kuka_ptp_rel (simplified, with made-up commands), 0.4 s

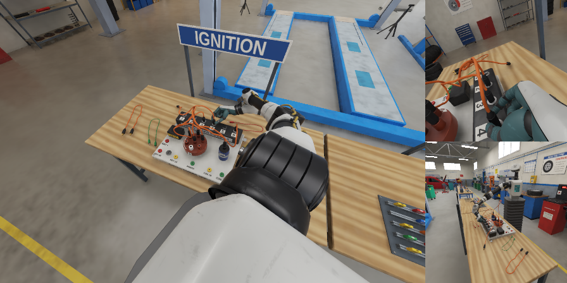R joints 1 60 52 133 -62 -29, 378 -531 113, 20 79 -57, 97 -25 0, 7, tips 16 33 124, 17 65 125, 7 45 62, -10 43 56, -22 42 50. Torso joints 444. Base. Head -52 55. Camera 35 -65 736, 35 -45 -82, -79 -61 0

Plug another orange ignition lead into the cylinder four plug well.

PTP_REL {A1 -1.60, A2 1.68, A3 2.33, A4 1.62, A5 1.16, A6 1.20}
GRIP(15.6)
SET_thumb({thumb_x -0.9, thumb_y -5.9, thumb_z 0.0})
SET_index({index_x -2.6, index_y 0.6, index_z 0.1})
SET_middle({middle_x -1.0, middle_y -1.3, middle_z 10.0})
SET_ring({ring_x 0.1, ring_y -1.6, ring_z 6.6})
SET_little({little_x -0.5, little_y -2.5, little_z 5.7})
